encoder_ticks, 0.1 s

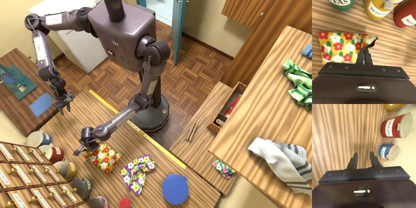R joints 86 59 -110 110 -41 -27 39, 537 -220 991, 50 11 -86, 86 0 50, 37. L joints 25 -1 -12 76 -34 -75 49, 626 70 945, 36 -15 -92, -1 -99 16, 3. Torso joints 860. Base. Camera 475 512 1879, -32 -26 -91, -56 83 -4
3029,2725,799,3300,1577,1744,2489,37,2337,2037,1911,2909,1656,1196,2605,3,860,0,0,2048

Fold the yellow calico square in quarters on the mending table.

3029,2725,799,3300,1577,1744,2489,37,2318,2028,1981,2928,1608,1203,2580,0,860,0,0,2048
